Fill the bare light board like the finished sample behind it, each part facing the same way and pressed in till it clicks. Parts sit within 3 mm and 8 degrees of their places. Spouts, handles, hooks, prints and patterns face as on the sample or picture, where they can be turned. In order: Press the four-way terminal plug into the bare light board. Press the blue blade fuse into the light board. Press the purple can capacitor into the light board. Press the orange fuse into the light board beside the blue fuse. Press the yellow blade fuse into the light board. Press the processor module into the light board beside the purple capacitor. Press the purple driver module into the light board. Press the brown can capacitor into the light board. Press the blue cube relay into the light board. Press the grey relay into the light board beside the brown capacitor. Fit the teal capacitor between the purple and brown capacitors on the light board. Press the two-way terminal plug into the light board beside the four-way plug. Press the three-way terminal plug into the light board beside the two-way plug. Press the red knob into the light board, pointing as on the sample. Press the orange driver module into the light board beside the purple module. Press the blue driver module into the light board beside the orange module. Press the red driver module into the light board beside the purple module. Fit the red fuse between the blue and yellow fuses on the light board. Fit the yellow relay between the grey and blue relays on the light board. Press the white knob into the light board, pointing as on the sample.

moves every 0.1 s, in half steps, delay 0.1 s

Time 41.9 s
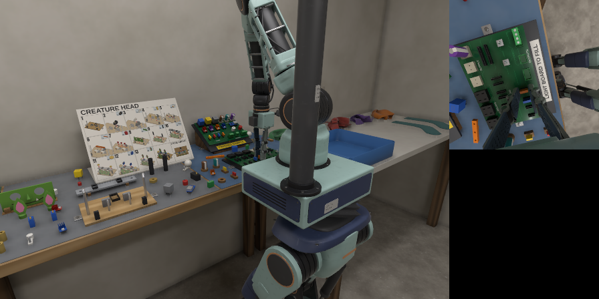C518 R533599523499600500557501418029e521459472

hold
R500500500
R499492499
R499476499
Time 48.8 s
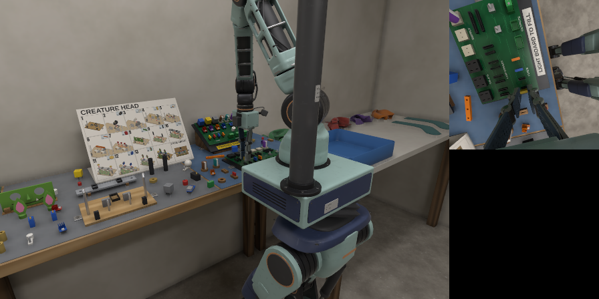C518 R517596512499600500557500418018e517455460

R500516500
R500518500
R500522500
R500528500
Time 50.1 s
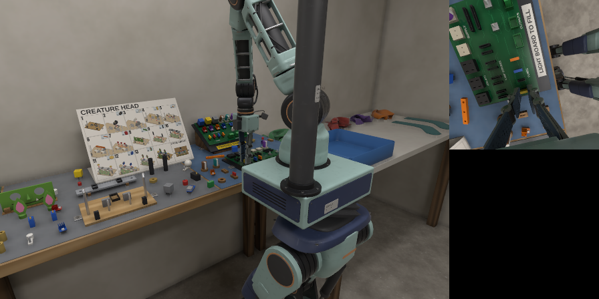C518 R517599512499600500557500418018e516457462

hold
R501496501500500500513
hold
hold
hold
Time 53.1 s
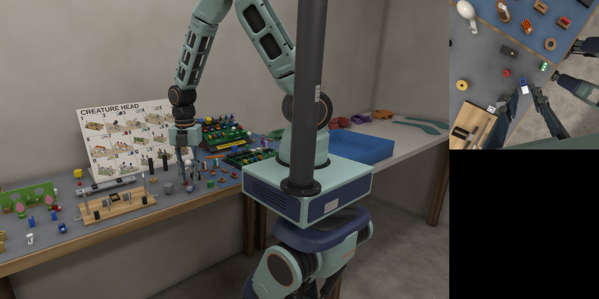C518 R466598466501600500599499483031e507457434

R501522499
R501528499
R500524500
R500516500
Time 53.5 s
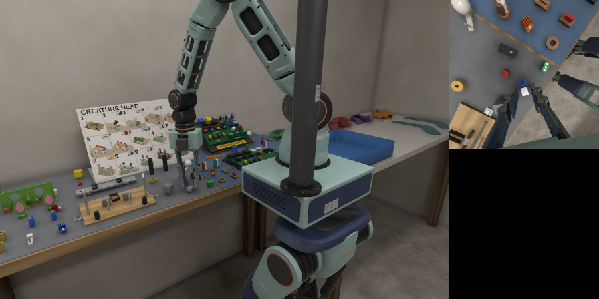C518 R467602466501600500599499484031e504458435

hold
R500502500
hold
hold
R500500500500500500469
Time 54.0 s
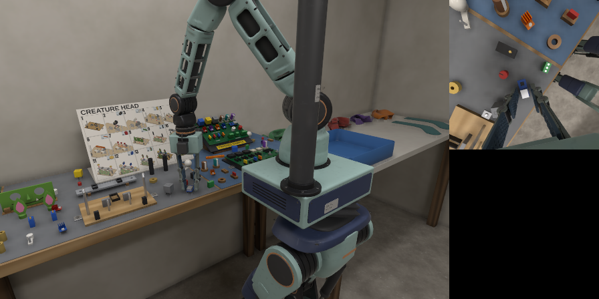C518 R467604466501600499599499484031e502460436

hold
hold
hold
hold
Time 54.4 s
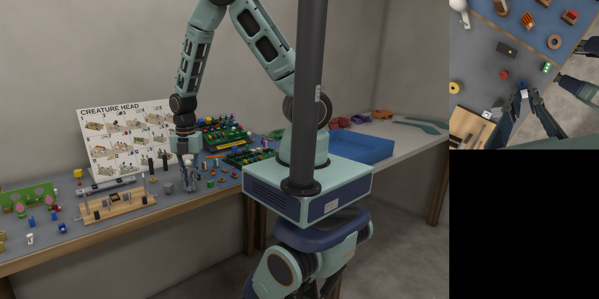C518 R467604466501600500599499484017e502459436

hold
hold
hold
R500492500
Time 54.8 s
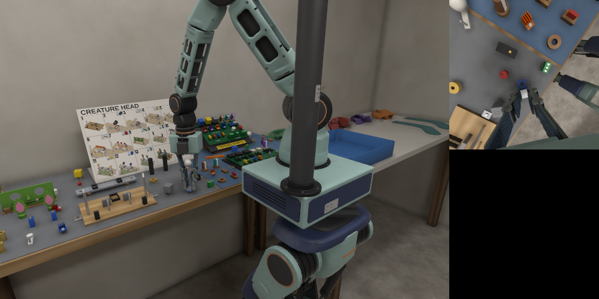C518 R467604466501600500599499484016e502459436

R500478500
R504452507500496500500
R512422519500488500500
R528404540500472500500
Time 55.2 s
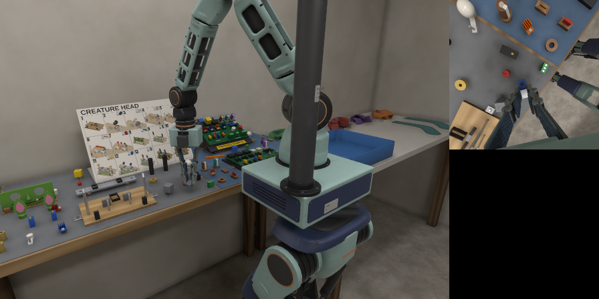C518 R467596467500600500599500486016e507457435

R545402567500454500500
R558408586500442497500
R566422595500436497500
R570446596501434499500
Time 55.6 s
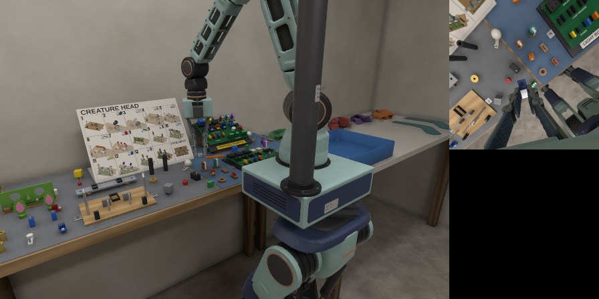C518 R477576481500600499598500521016e526448439

R572476595501434499500
R572496589501436499500
R572502589501434499500
R575500586501434499500
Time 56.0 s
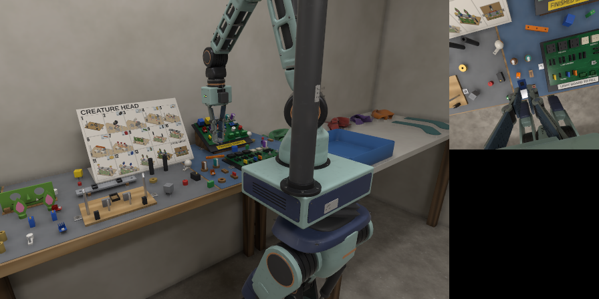C518 R493571502499600499576501565016e533447444

R576500585503434497500
R578500583501434499500
R582502582501434499500
R582500579501436499500e495512541
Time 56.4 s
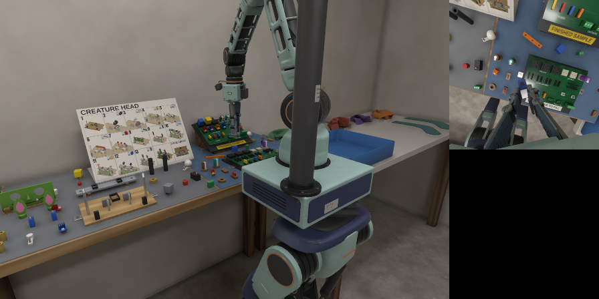C518 R509571520500600499536501593016e532448453

R583500578501434499500
R585500577501432499500
R589500575503432500500
R589500572503434500500
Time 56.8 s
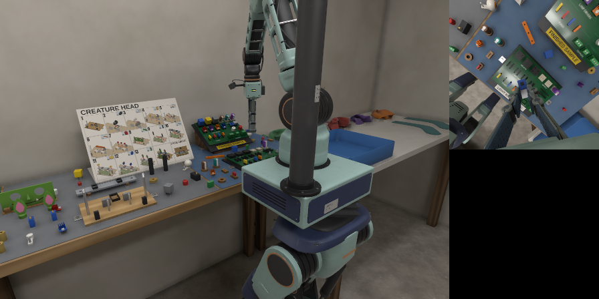C518 R528571537500600500487501599016e532451463

R585500568501438499500
R570500555501448499500
R547500535501464499500
R527506519501480499500
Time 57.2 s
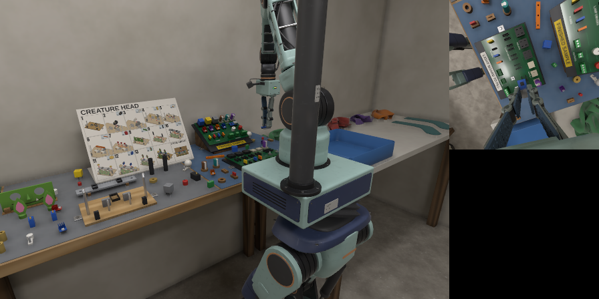C518 R544571551500600500448500585016e537455475

R510518507
R501524501
R500522500
R500516500
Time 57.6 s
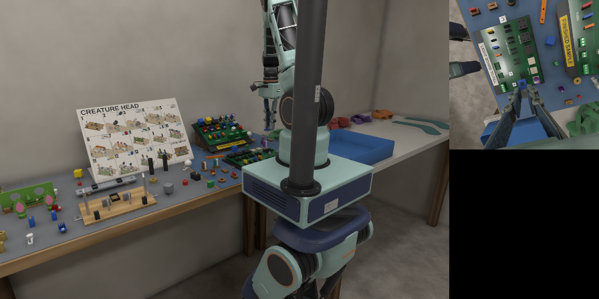C518 R546575552500600500443500582016e538457478

hold
hold
hold
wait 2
R499504499499498501500
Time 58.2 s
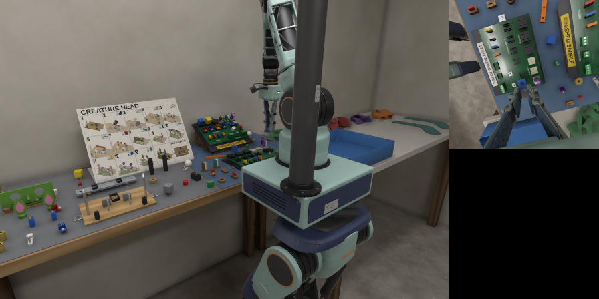C518 R546576552500600500443500582016e538457479

R496518499
R496578501e487528538
R497630500e482550565
R500606500e488540551
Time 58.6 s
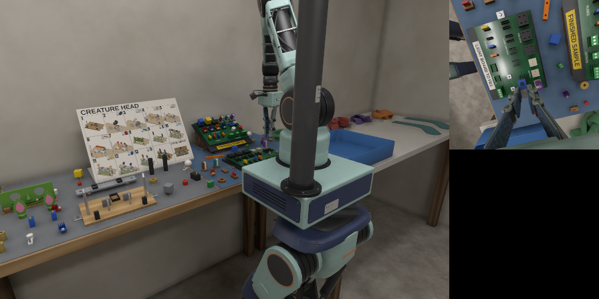C518 R546587552500600499443501582016e537460483

R501546499
R501514499
R500518500
R500524500500500500500
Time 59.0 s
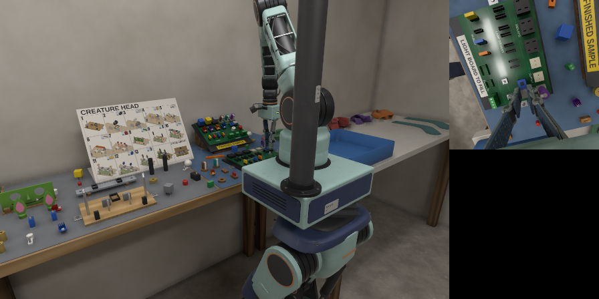C518 R546597552500600500443500582016e536466490

R500528500
R499532499
R499528499
R499530499
